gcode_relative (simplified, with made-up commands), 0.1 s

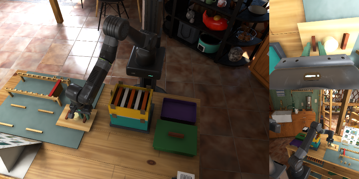R 640 -247 919, 0 0 -100, 0 -100 0, 26. Base. Camera 1162 173 1893, -62 -15 -77, -22 98 -1

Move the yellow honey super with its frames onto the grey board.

G91 G1 X-0.1 Y2.0 Z21.6
